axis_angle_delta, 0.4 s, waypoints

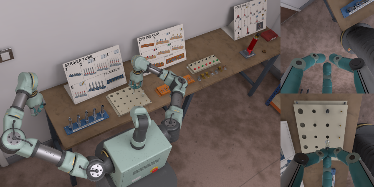R 535 -326 169, 1 0 -100, -87 49 -1, 1, tips 0 -7 146, 8 4 147, -8 4 146. L 471 331 389, 0 0 -100, 0 -100 0, 9, tips 0 13 147, 11 -6 146, -11 -6 147. Base. Camera -476 455 1687, 48 -40 -78, -52 -85 11

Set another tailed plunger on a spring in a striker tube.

right position: -0.7 15.2 3.0; rotation: 0.14 0.99 0.01 0.2; gripper: 0.0; thumb: 0.0 0.3 -0.2; index: -0.6 -0.3 -0.3; middle: 0.5 -0.2 -0.3
left position: 0.0 0.1 -0.1; rotation: -1.00 0.07 0.01 0.1; gripper: 1.0; thumb: 0.0 0.0 0.0; index: 0.0 0.0 0.0; middle: 0.0 0.0 0.0
base: 0.0 0.0 0.0
